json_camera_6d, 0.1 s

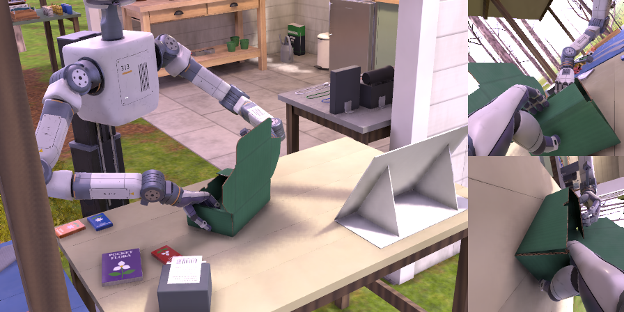R -72 206 1686, 54 84 8, 58 -44 69, 6, tips 12 35 124, 21 55 124, 4 58 124, -13 59 121, -28 60 109. L 45 60 1828, -24 94 -24, 34 31 89, 55, tips 15 -12 124, 21 -82 126, 4 -82 125, -12 -83 122, -28 -85 109. Base. Camera 880, -5 -91 -40
{"right": {"position": [-0.072, 0.206, 1.686], "rotation": [-0.606, 0.329, 0.725, 0.580, -0.440, 0.685], "gripper": 0.006, "thumb": [0.012, 0.035, 0.124], "index": [0.021, 0.055, 0.124], "middle": [0.004, 0.058, 0.124], "ring": [-0.013, 0.059, 0.121], "little": [-0.028, 0.060, 0.109]}, "left": {"position": [0.045, 0.060, 1.828], "rotation": [-0.911, -0.126, 0.394, 0.340, 0.315, 0.886], "gripper": 0.055, "thumb": [0.015, -0.012, 0.124], "index": [0.021, -0.082, 0.126], "middle": [0.004, -0.082, 0.125], "ring": [-0.012, -0.083, 0.122], "little": [-0.028, -0.085, 0.109]}, "base": [0.000, 0.000, 0.000]}

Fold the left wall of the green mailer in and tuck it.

{"right": {"position": [-0.072, 0.212, 1.689], "rotation": [-0.600, 0.337, 0.725, 0.578, -0.445, 0.684], "gripper": 0.000, "thumb": [0.015, 0.048, 0.120], "index": [0.020, 0.051, 0.122], "middle": [0.004, 0.056, 0.124], "ring": [-0.012, 0.057, 0.121], "little": [-0.027, 0.058, 0.109]}, "left": {"position": [0.043, 0.070, 1.826], "rotation": [-0.901, -0.139, 0.411, 0.391, 0.148, 0.908], "gripper": 0.056, "thumb": [0.015, -0.011, 0.124], "index": [0.021, -0.082, 0.126], "middle": [0.004, -0.082, 0.125], "ring": [-0.012, -0.083, 0.122], "little": [-0.028, -0.085, 0.109]}, "base": [0.000, 0.000, 0.000]}
